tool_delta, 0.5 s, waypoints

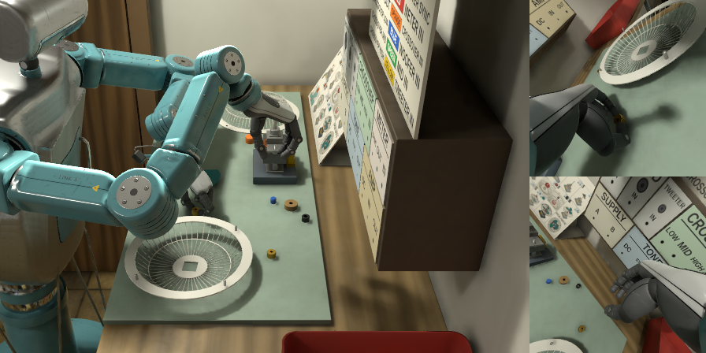R 24 624 1052, 0 100 0, 97 0 23, 24, tips 15 28 124, 24 66 125, 6 66 126. L -150 859 1164, 0 100 0, -77 0 63, 5, tips 18 -32 106, 18 -61 108, 6 -44 64. Base. Camera 1671, 0 54 84, 100 -1 0

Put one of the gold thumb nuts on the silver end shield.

R500500500500500500501t500500500i500500500m500500500 L500500463500500500495t500497498i501504498m500499498 B500500500
